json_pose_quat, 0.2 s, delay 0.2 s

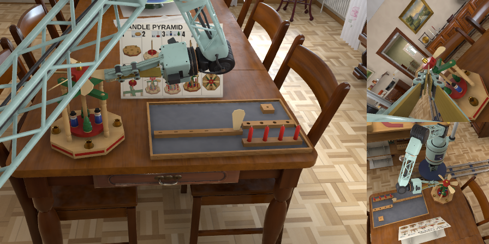R 677 -258 1008, -1 99 -17, 57 -14 -81, 1. Base. Camera -358 -345 1544, 82 -11 -57, -11 -99 4
{"arm": {"position": [0.677, -0.258, 1.008], "rotation": [0.616, -0.730, -0.230, -0.187], "gripper": 0.001}, "base": [0.000, 0.000, 0.000]}

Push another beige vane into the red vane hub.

{"arm": {"position": [0.661, -0.251, 1.007], "rotation": [0.599, -0.747, -0.165, -0.239], "gripper": 0.000}}
